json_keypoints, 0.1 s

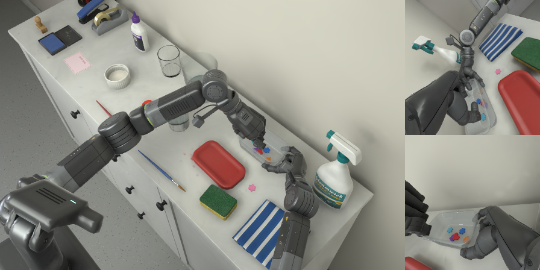R 710 -24 882, 0 85 -53, 100 0 0, 49, tips 15 2 124, 16 87 125, 6 45 63, -10 43 56, -22 42 50. L 658 37 958, 21 2 -98, -10 99 0, 18, tips 16 -24 107, 17 -69 108, 6 -44 74, -10 -40 66, -22 -39 59. Camera 140 -426 1966, 35 47 -81, 74 -67 -7
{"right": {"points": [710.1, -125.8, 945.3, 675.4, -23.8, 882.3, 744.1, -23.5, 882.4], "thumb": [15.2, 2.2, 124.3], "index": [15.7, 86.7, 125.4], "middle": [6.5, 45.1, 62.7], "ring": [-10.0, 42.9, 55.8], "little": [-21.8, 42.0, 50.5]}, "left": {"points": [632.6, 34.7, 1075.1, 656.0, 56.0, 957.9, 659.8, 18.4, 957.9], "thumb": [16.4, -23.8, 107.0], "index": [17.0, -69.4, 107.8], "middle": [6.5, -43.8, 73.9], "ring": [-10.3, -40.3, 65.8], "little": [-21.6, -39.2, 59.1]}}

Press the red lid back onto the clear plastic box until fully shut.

{"right": {"points": [710.4, -126.2, 942.5, 683.0, -24.3, 879.3, 736.7, -24.2, 879.1], "thumb": [15.3, 24.7, 123.8], "index": [17.3, 64.8, 123.6], "middle": [6.5, 44.3, 63.2], "ring": [-10.2, 43.1, 55.7], "little": [-21.2, 41.3, 51.3]}, "left": {"points": [633.3, 34.3, 1074.6, 656.5, 55.5, 957.3, 660.3, 18.1, 957.3], "thumb": [16.4, -23.9, 107.0], "index": [17.0, -69.7, 107.9], "middle": [6.5, -43.9, 73.3], "ring": [-10.4, -40.1, 65.5], "little": [-21.3, -39.3, 59.1]}}
